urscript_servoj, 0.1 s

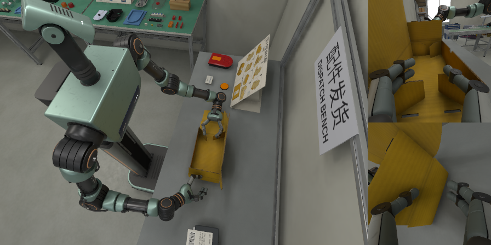R joints -16 19 106 69 -54 67, 449 -166 94, 52 68 -51, 38 -72 -58, 52, tips 0 -28 143, 12 41 147, -12 41 146. L joints 17 12 51 91 -98 -29, 453 112 87, -6 -99 -13, -99 8 -11, 54, tips 0 35 145, 12 -35 146, -12 -37 146. Torso joints 800. Base. Camera 486 -342 1076, -18 44 -88, 97 22 -9
servoj([-0.2864, 0.3293, 1.8532, 1.2121, -0.9389, 1.1622]) # right
rq_move(150) # right
set_thumb([0.000, -0.028, 0.143]) # right
set_index([0.012, 0.041, 0.147]) # right
set_middle([-0.012, 0.041, 0.146]) # right
servoj([0.2887, 0.2030, 0.8979, 1.5913, -1.7097, -0.5077]) # left
rq_move(147) # left
set_thumb([0.000, 0.035, 0.145]) # left
set_index([0.012, -0.035, 0.146]) # left
set_middle([-0.012, -0.037, 0.146]) # left
set_torso([0.800])
set_base([0.000, 0.000, 0.0000])

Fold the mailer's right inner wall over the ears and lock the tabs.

servoj([-0.2602, 0.2205, 1.8794, 1.0534, -0.9919, 1.2428]) # right
rq_move(109) # right
set_thumb([0.000, -0.049, 0.146]) # right
servoj([0.3000, 0.2002, 0.8505, 1.5840, -1.7102, -0.5254]) # left
set_thumb([0.000, 0.036, 0.146]) # left
set_index([0.012, -0.034, 0.146]) # left
set_middle([-0.012, -0.035, 0.147]) # left
set_torso([0.799])
set_base([0.000, 0.000, 0.0007])
